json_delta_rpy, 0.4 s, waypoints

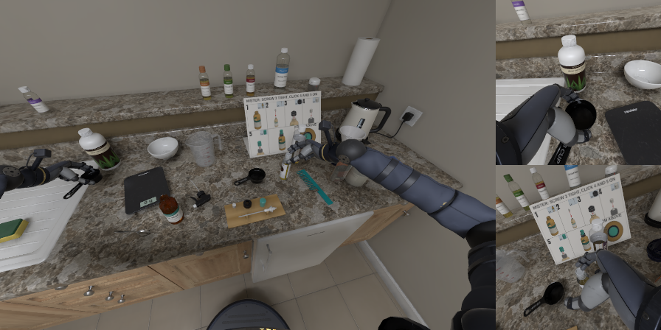R 611 -197 1083, 18 73 -66, 93 -34 -12, 66, tips 15 6 125, 23 87 126, 7 87 125, -10 40 66, -22 39 60. L 598 604 1017, 26 -43 -87, -85 -52 0, 57, tips 16 -11 124, 24 -83 125, 6 -82 125, -10 -43 56, -22 -41 51. Base. Head -3 45. Camera 131 -3 1517, 71 -4 -71, -5 -100 0

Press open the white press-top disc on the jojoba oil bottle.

{"right": {"position": {"x": -1.0, "y": 0.6, "z": -14.3}, "rotation": {"roll": -0.6, "pitch": 0.3, "yaw": 0.1}, "grip": 0.69, "thumb": {"thumb_x": 0.1, "thumb_y": -0.2, "thumb_z": 0.0}, "index": {"index_x": 0.2, "index_y": -0.4, "index_z": 0.0}, "middle": {"middle_x": -1.6, "middle_y": 0.2, "middle_z": 0.3}, "ring": {"ring_x": 0.0, "ring_y": 0.0, "ring_z": -0.7}, "little": {"little_x": 0.3, "little_y": 0.3, "little_z": -0.3}}, "left": {"position": {"x": 0.3, "y": -0.3, "z": 0.0}, "grip": 0.45, "thumb": {"thumb_x": 1.3, "thumb_y": -18.0, "thumb_z": -2.0}, "index": {"index_x": -1.3, "index_y": 8.8, "index_z": -0.9}, "middle": {"middle_x": 0.5, "middle_y": 9.7, "middle_z": -2.1}, "ring": {"ring_x": -0.1, "ring_y": -0.3, "ring_z": -0.1}, "little": {"little_x": 0.3, "little_y": 0.0, "little_z": 0.0}}, "base": {"forward": 0.0, "left": 0.0, "turn_left": -0.1}}
